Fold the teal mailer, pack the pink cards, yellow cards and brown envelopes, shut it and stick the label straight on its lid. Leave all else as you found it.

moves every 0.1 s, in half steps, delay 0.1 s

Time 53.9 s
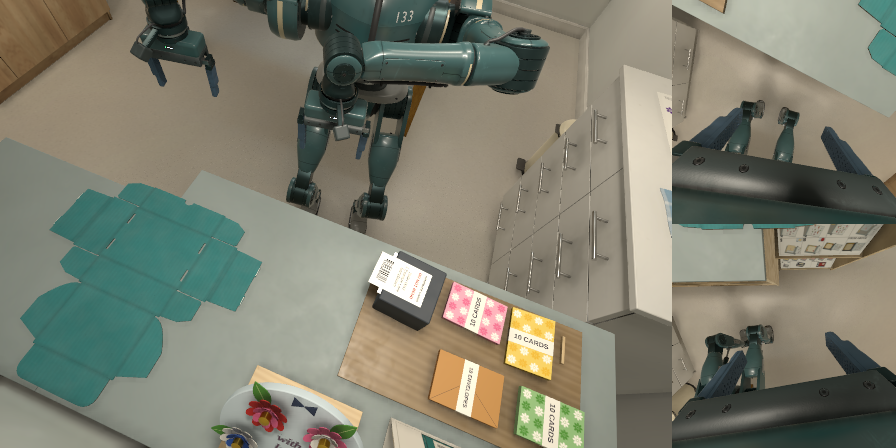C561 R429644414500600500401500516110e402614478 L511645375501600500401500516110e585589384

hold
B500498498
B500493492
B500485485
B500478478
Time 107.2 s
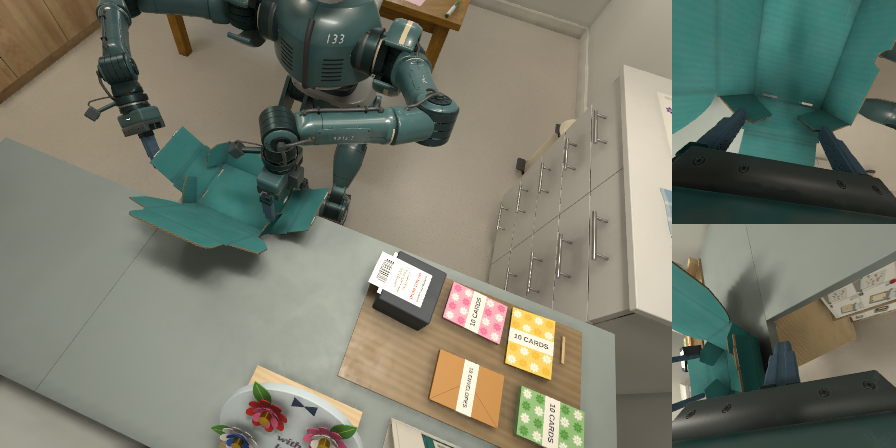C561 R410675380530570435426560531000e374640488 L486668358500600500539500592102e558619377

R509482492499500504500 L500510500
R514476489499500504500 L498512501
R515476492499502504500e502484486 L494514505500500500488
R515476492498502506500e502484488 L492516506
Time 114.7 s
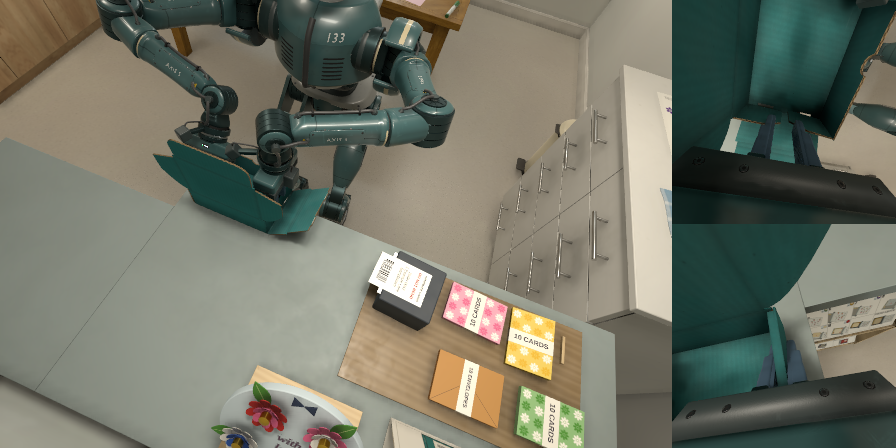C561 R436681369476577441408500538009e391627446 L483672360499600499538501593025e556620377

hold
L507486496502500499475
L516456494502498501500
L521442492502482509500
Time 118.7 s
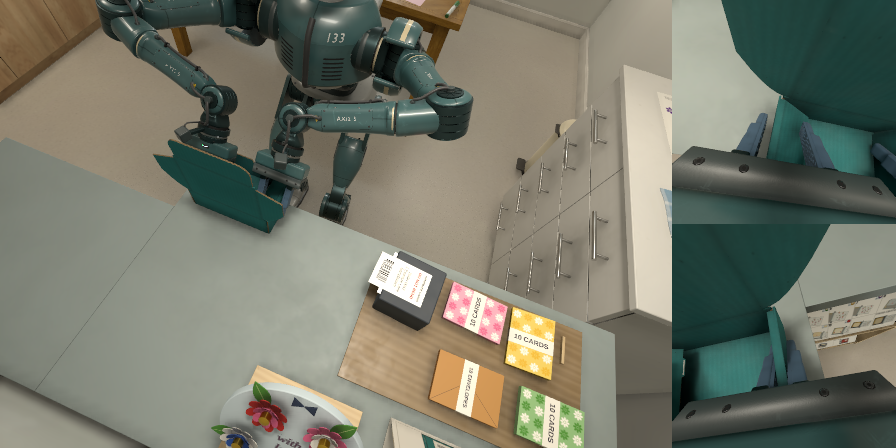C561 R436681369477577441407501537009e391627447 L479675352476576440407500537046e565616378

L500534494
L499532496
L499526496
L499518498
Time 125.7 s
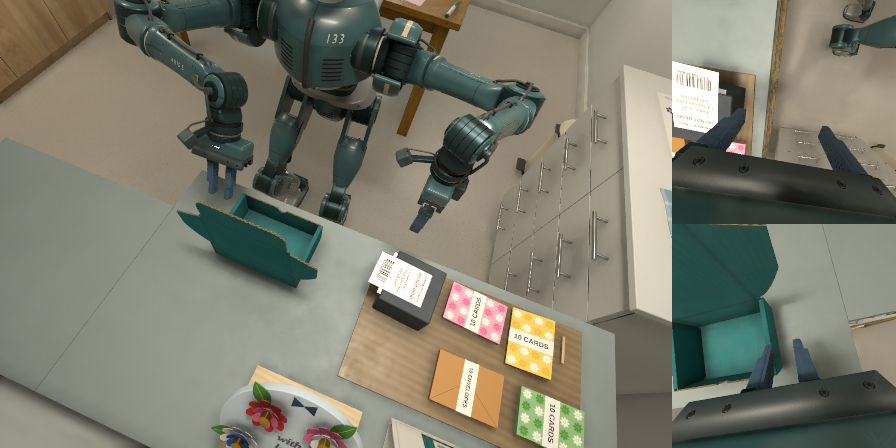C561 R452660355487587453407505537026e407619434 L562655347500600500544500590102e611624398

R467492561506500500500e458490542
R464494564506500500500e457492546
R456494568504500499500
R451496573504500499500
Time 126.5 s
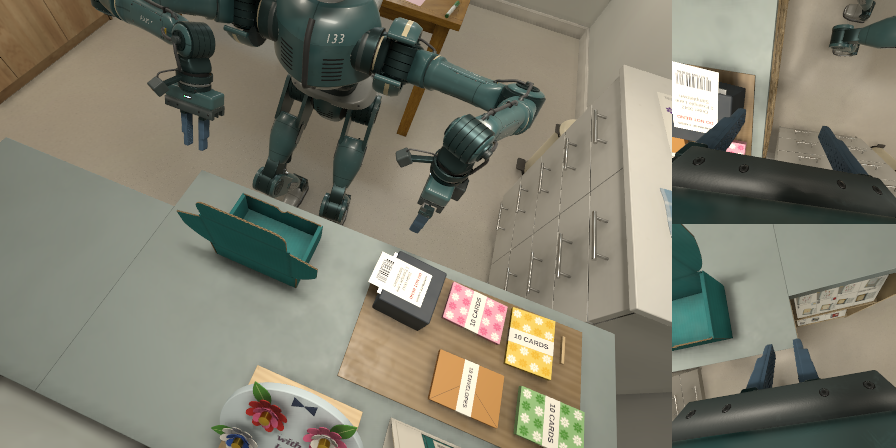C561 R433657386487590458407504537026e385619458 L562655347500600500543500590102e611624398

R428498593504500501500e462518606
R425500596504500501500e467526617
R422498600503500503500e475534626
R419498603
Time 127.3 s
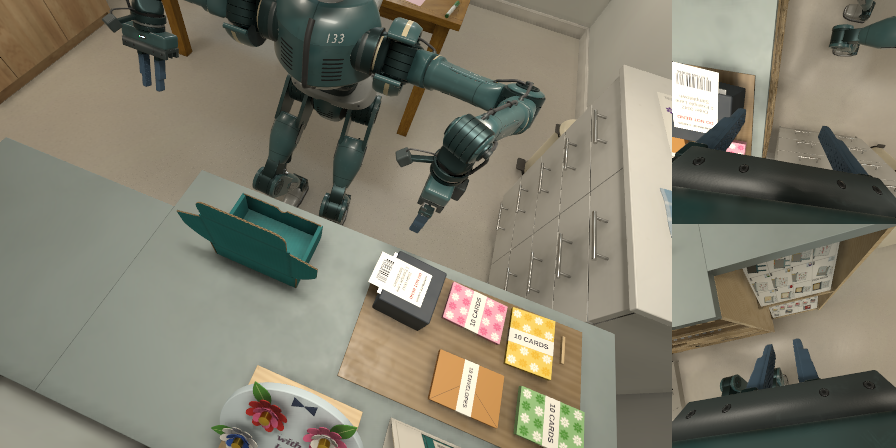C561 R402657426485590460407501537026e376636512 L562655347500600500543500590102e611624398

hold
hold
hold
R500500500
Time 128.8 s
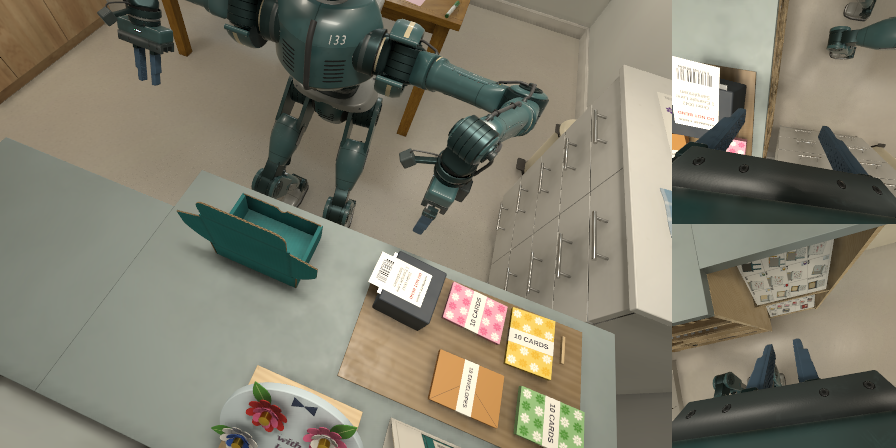C561 R399656431485591460407500537026e378637513 L563654346500600500543500590102e613624396

B515524500
B517528500
B518532500
B519534500
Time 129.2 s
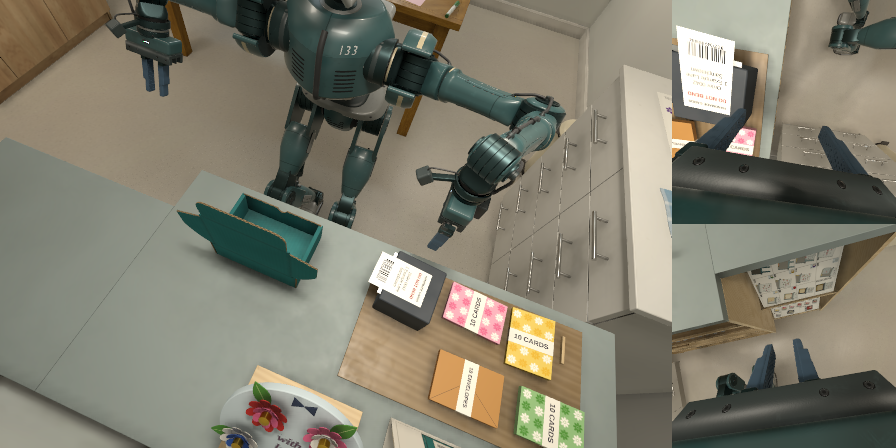C561 R407656420485591460407500537026e386637503 L571654336500600500543500590102e621624387

B520535500
B522536500
B522536500
B521535500
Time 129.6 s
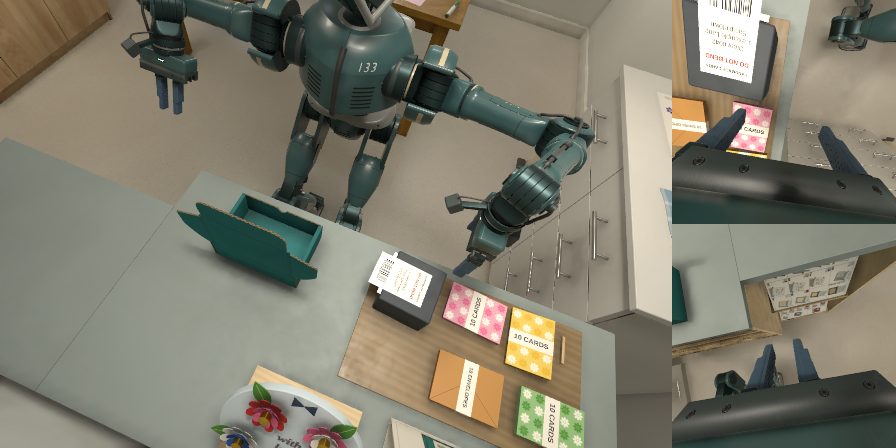C561 R418656406485591460407500537026e397637489 L582654322500600500543500590102e632624373

B520535500
B519533500
B518531500
B516527500
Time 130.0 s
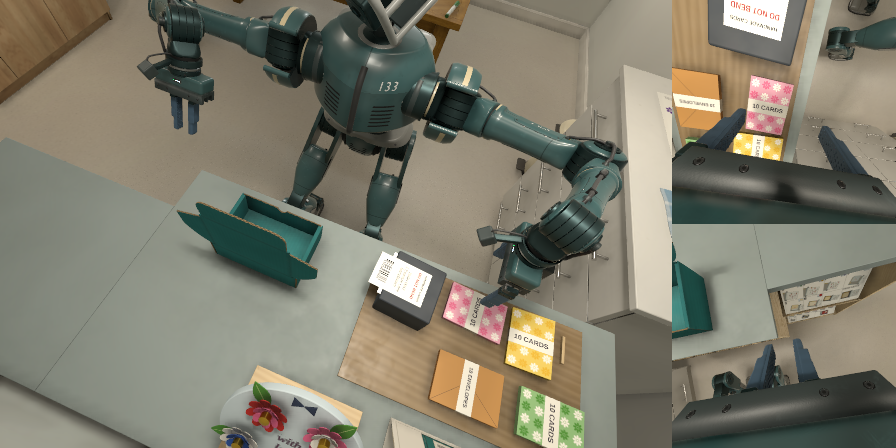C561 R429656392485591460407500537026e408637475 L593655308500600500543500590102e643624359

B513523500
B511519500
B508514500
B506510500
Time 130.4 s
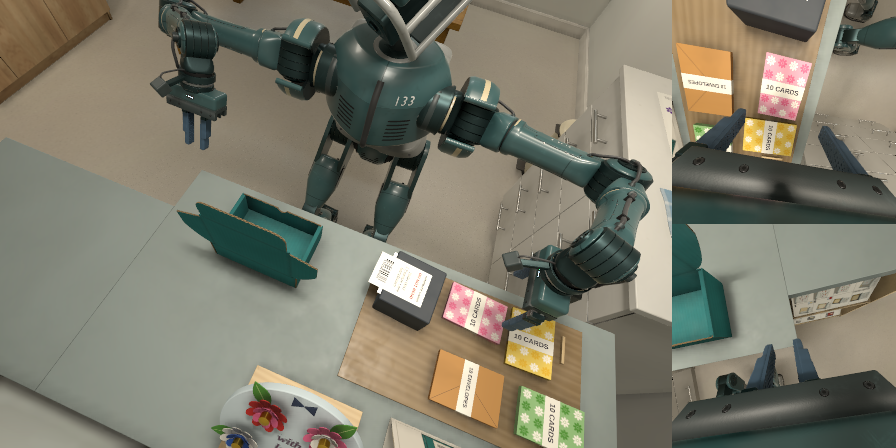C561 R437656383485591461407500537026e415637466 L601655298500600500543500590102e650624349

hold
hold
hold
hold
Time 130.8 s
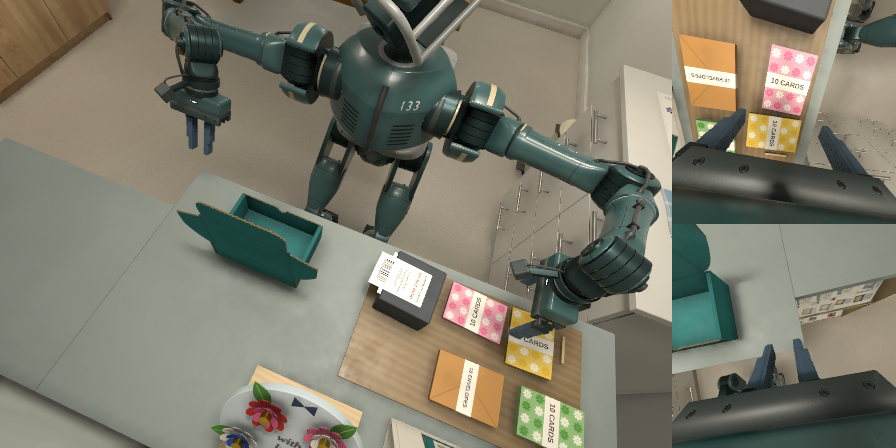C561 R438656380485591461407500537026e417637463 L603655296500600500543500590102e652624347

hold
L473524513
L451548525500498500500
L458562521
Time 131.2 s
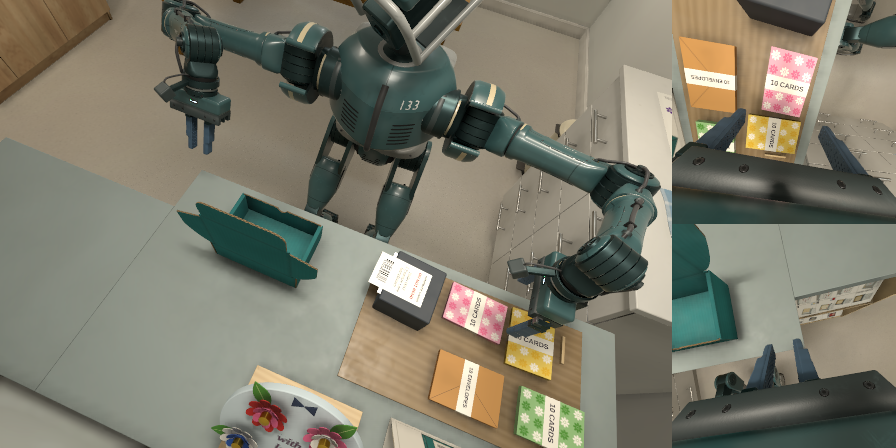C561 R438656380485591460407500537026e417637463 L601656297500600500543500590102e652625346

L480568511
L493574502
L498572499
L500558500
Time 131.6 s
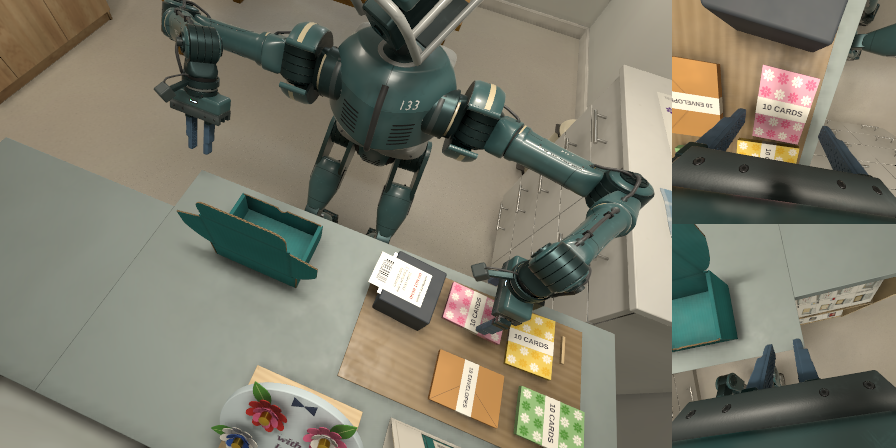C561 R438656380485591460407500537026e417637463 L595669300500600500543500590102e653629346

L500542500
L500528500
L500520500500500500491e503498503
hold
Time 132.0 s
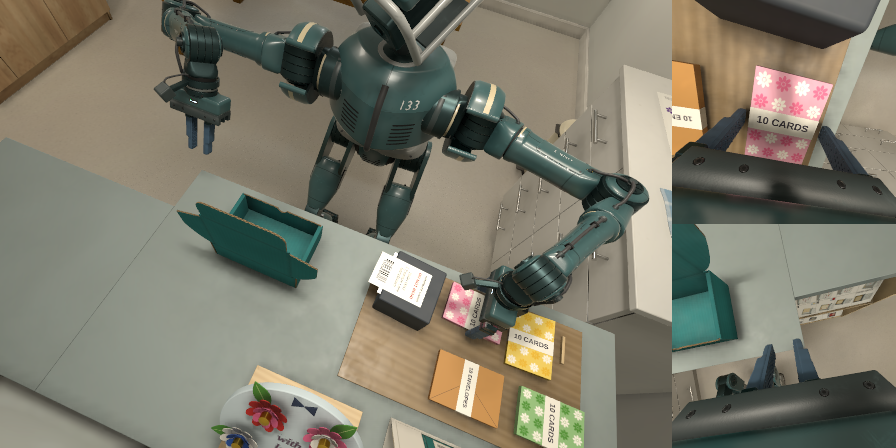C561 R438656380485591460407500537026e417637463 L595681300500600500543500590102e654632346

hold
L500500500500500500491
hold
L500500500500500500491
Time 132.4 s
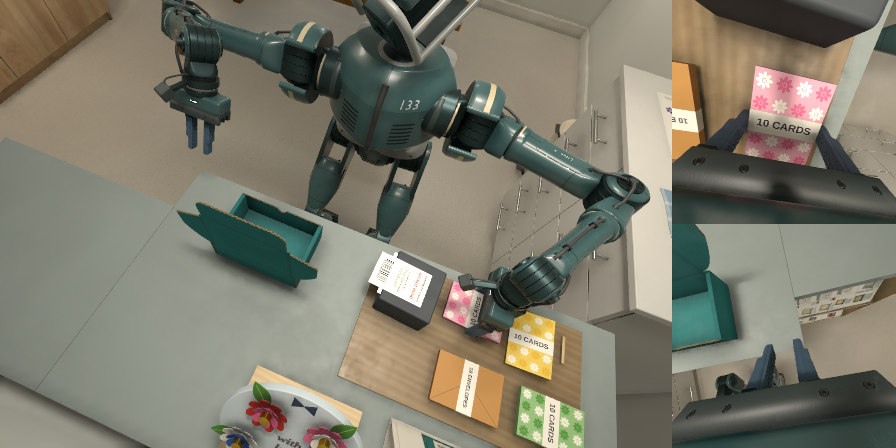C561 R438656380485591460407500537026e417637464 L595683300500600500543500590089e654632346

hold
L500500500500500500491
hold
L500490500
L498476501
L491450503
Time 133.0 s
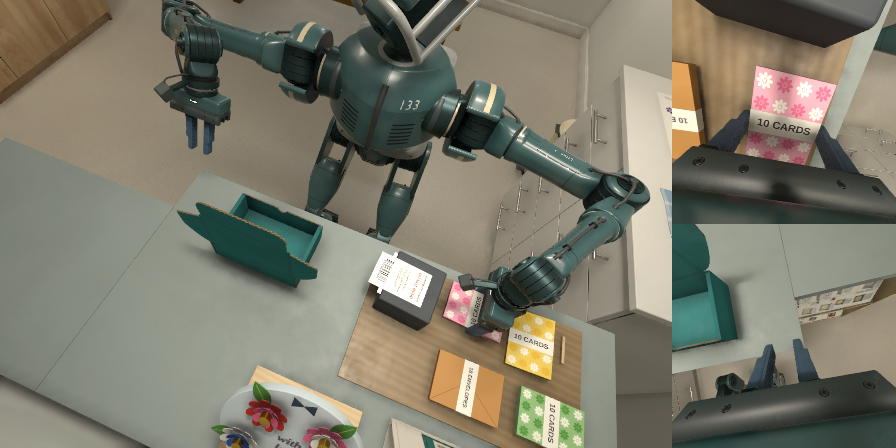C561 R438656380485591460407500537026e417637464 L595682300500600500543500590087e654631346

L483424507
L485408508
L488412507
L481444509
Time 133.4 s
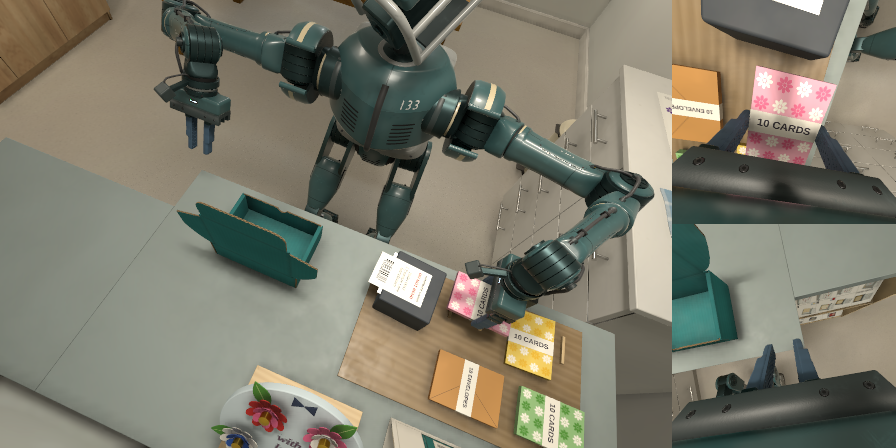C561 R438656380485591460407500537026e417637464 L592669301500600500543500590087e651627345

L466480515e482480490
L445496523500498500500e475478486
L426496530
L409498537500498500500
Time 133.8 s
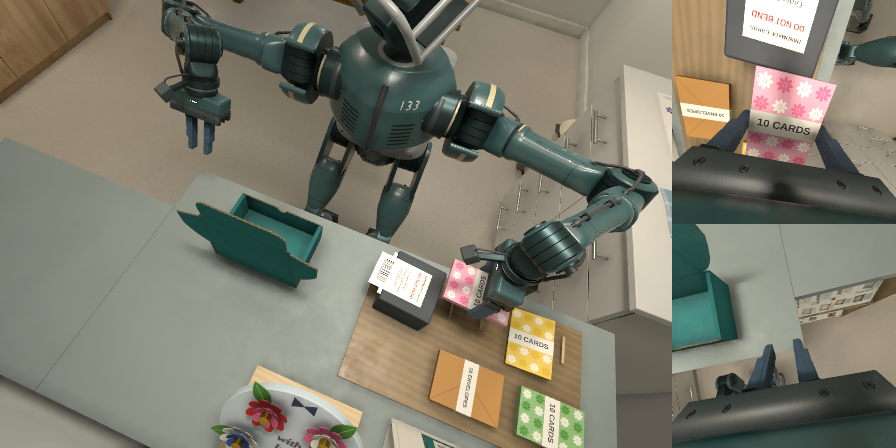C561 R438656380485591460407500537026e417637463 L585659304500600500542500591087e647622342

L396498542
L384498546500498500500e421466464
L374498550e406462465
L368498550501496502500e394466470
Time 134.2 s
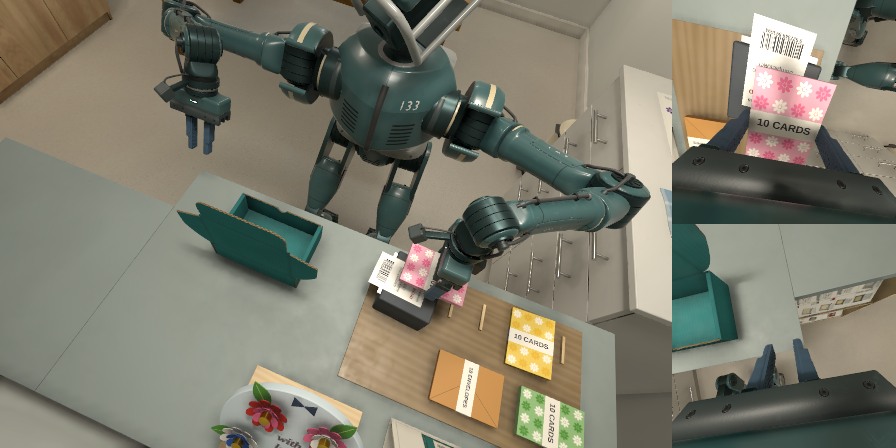C561 R438656380485591460407500537026e417637463 L566659312500600500541500591087e633617335

L364498549501496502500e384472476
L365498547e377476484
L367500546499498502500e376480494
L373500541e378486503
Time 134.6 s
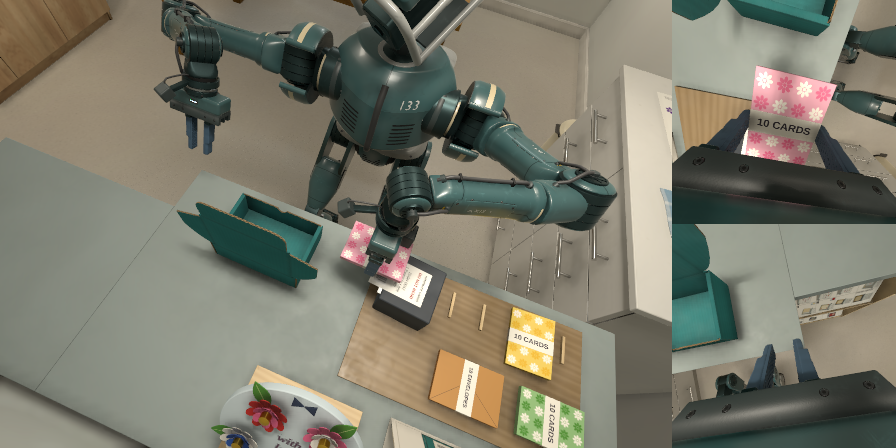C561 R438656380485591461407500537026e417637463 L533658324501600500539500592087e607610329

L381500535e384492511
L393500528e397500517
L401502523e403504523
L409510519e411510525
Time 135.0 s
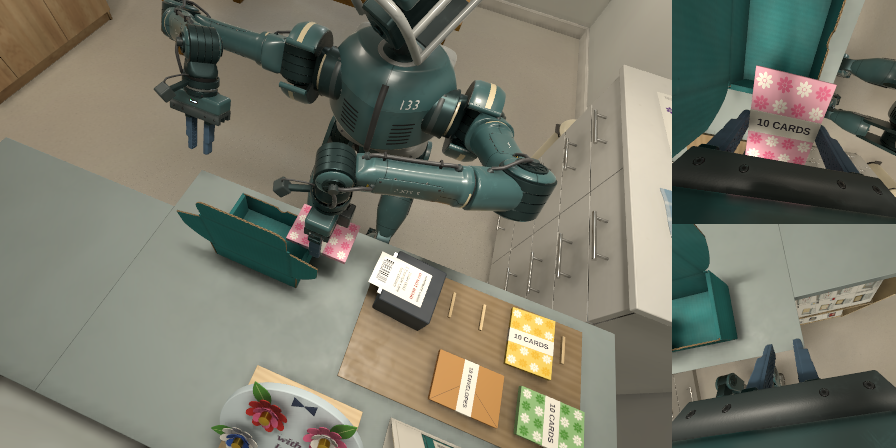C561 R438656380485591461407500537026e417637463 L507659332500600500538500593087e581608332

L411518517500498500500e412518528
L414522514e415520533
L423522512499500502500e425520534
L455516505e458514521
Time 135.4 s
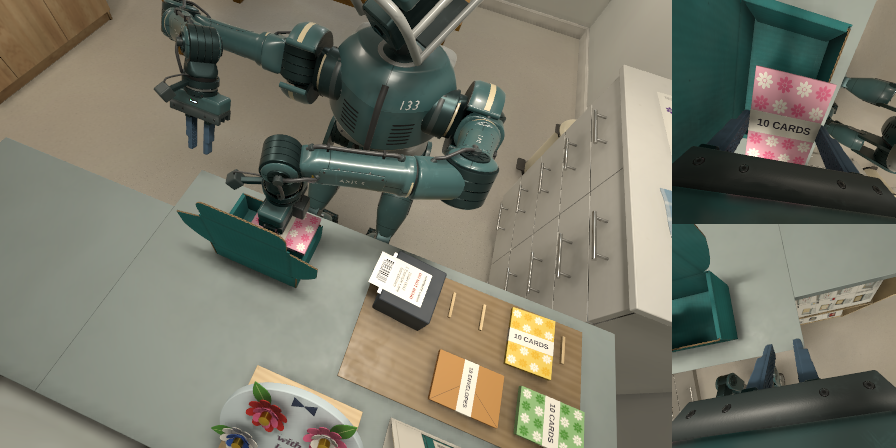C561 R438656380485591460407500537026e417637463 L487662336501600500537499593087e561611338

hold
hold
L501498498
L498506499
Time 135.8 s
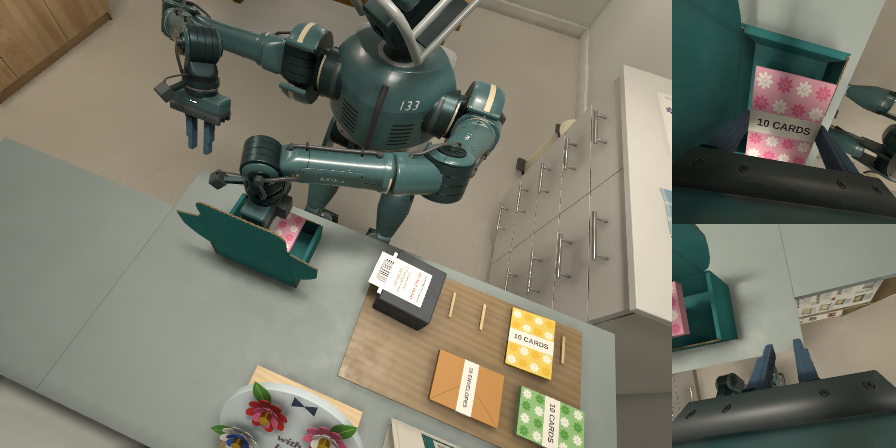C561 R438656380485591461407500537026e417637463 L481664337500600500537500593087e556613341

L493540496
L490576493
L492580493
L497562497e496526493
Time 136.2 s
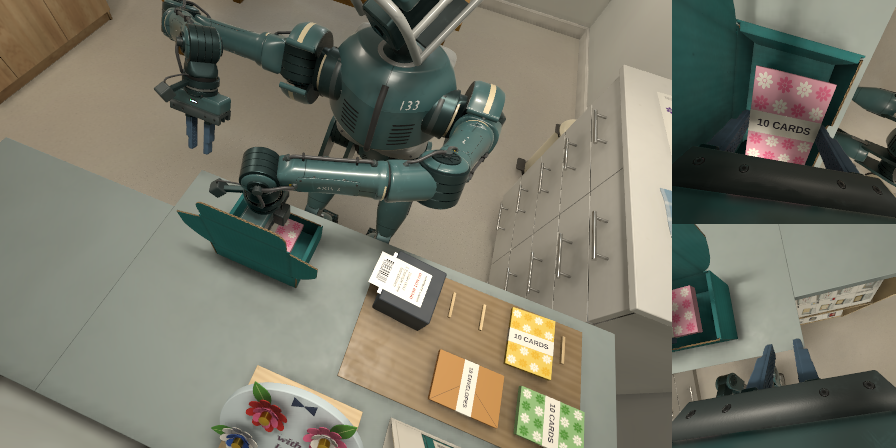C561 R438656380485591460407500537026e417637463 L480673336500600500537500593087e555618340

L500542500e499514496
L502528501
L501520498
L500512500500500500510
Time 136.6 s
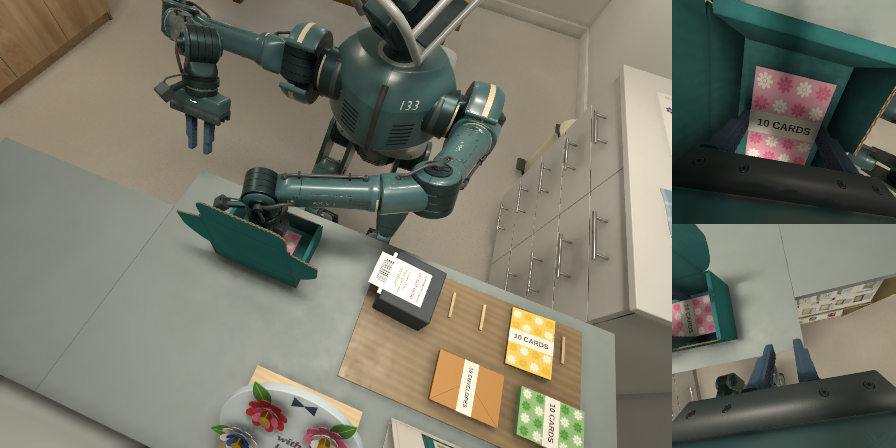C561 R438656380485591460407500537026e417637463 L480683336500600500538500593087e554622338

L499506502500500500508
hold
hold
hold
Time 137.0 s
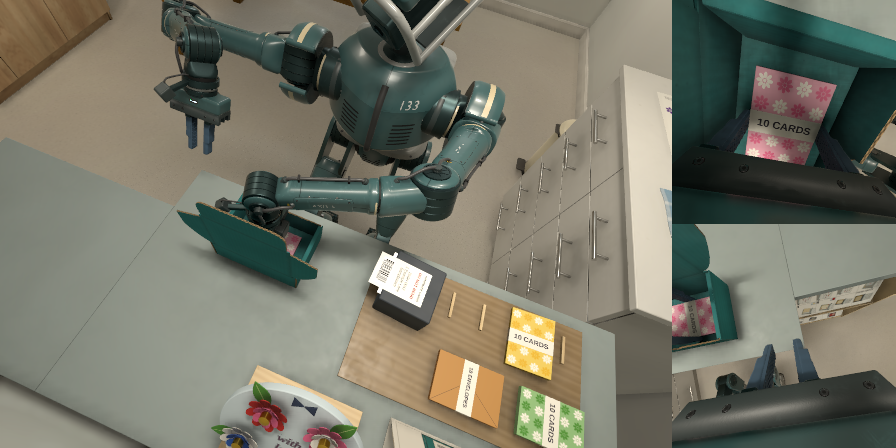C561 R438656380485591460407500537026e417637463 L479685336500600500537500593087e554623338

hold
hold
hold
L501496498
L500478500
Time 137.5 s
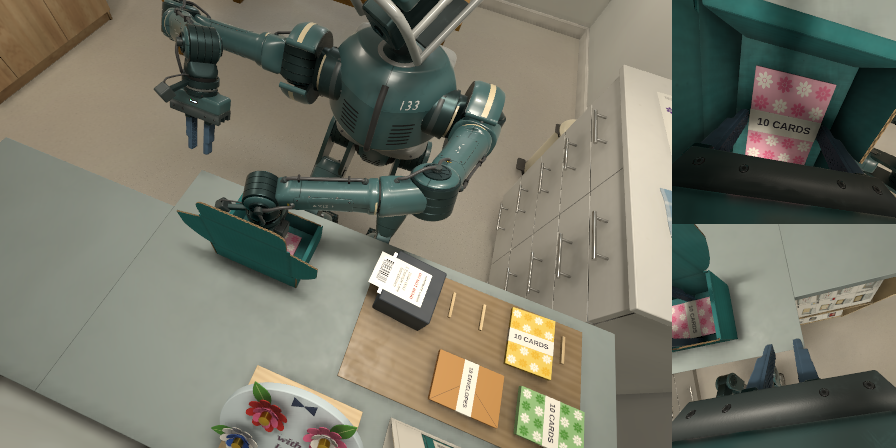C561 R438656380485591460407500537026e417637463 L479685336500600500537500593095e554623338

L500456500
L501430502
L509412505e507454511
L541414502e539446495
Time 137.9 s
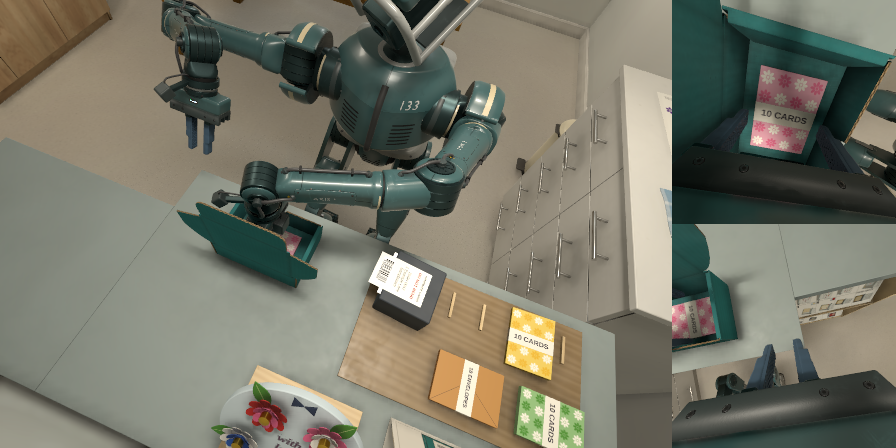C561 R438656380485591460407500537026e417637463 L479676336500600500537500593095e555619339

L580426499500500500507e576450475
L607450490e603462464
L617468485501498498500e615474466
L618482483501496498500e616488470
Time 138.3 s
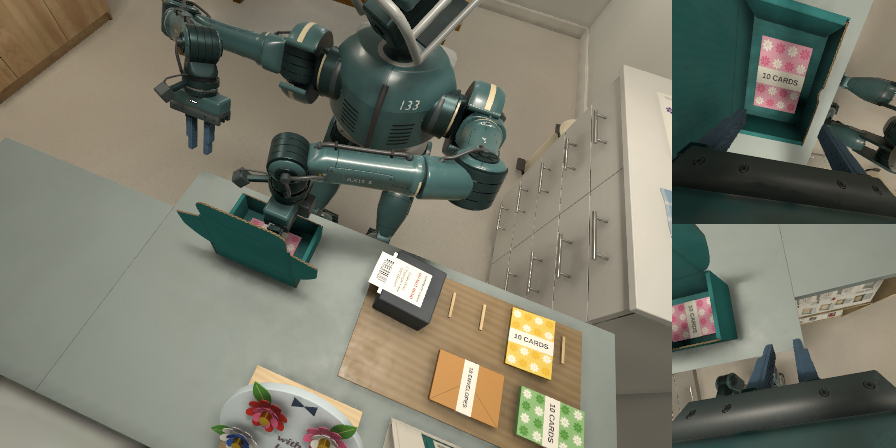C561 R438656380485591460407500537026e417637464 L495660336499600499537501593102e570609335

L615492480501492498500e613496478
L613496478502490499500e612498488
L611496477502486499500
L612496475501480498500
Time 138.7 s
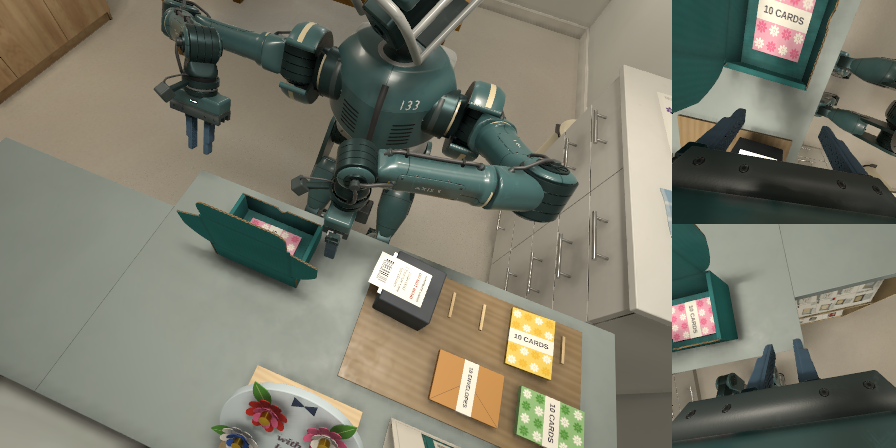C561 R438656380485591460407500537026e417637464 L520657332499600500532500595102e595607330

L612496475501478498500
L613498471501474498500e606512517
L614498469500470500500e605514525
L612498469500466500500e600522530
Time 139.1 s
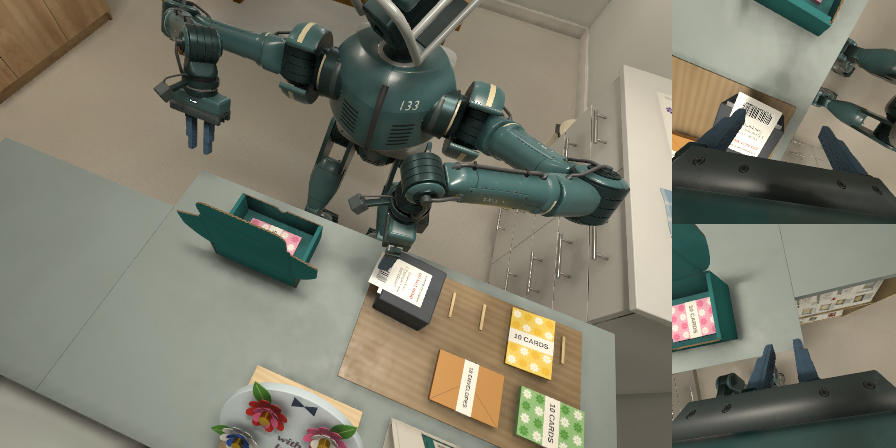C561 R438656380485591460407500537026e417637463 L544656326500600500516500599102e619609332

L610498466501464498500e590526533
L609498464501460498500e583528537
L610498462501456498500e576530540
L610498460501454498500e567530541
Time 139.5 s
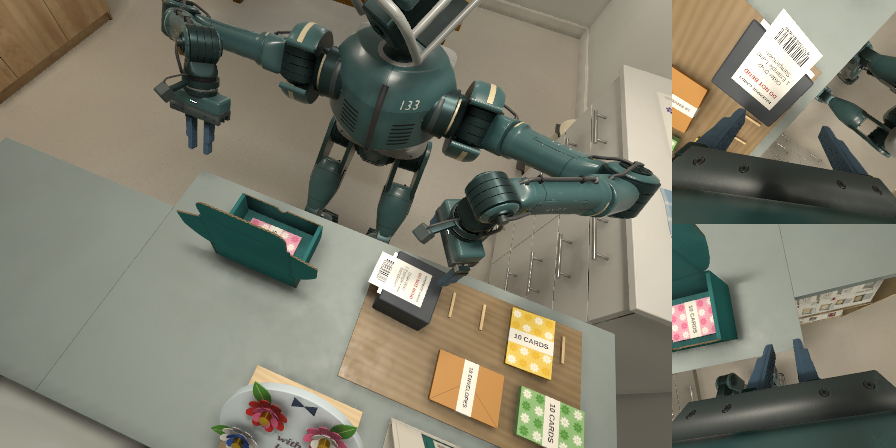C561 R438656380485591460407500537026e417637464 L569655319499600500488500599102e640615340

L609498458501450498500
L610498454500446500500
L611500452500444500500
L612500448500440500500
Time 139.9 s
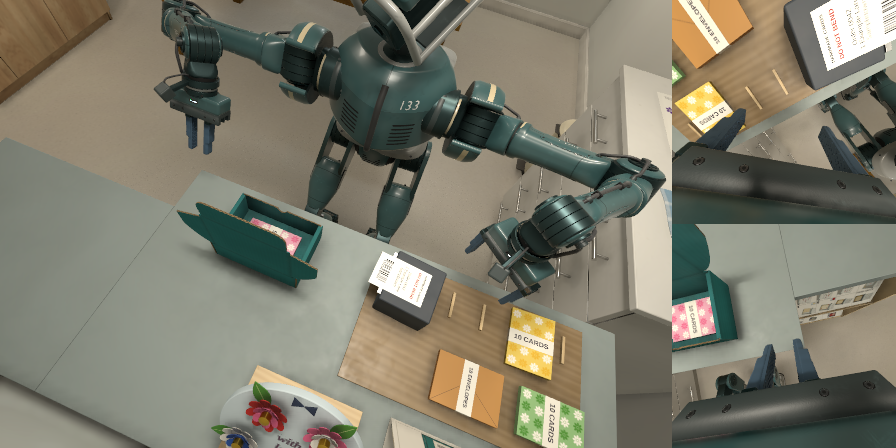C561 R438656380485591460407500537026e417637463 L590655311500600500457500590102e653622349

L610500445500438500500
L610500441498436501500
L601500443495438503500e514506517
L563500465498460501500e507500511
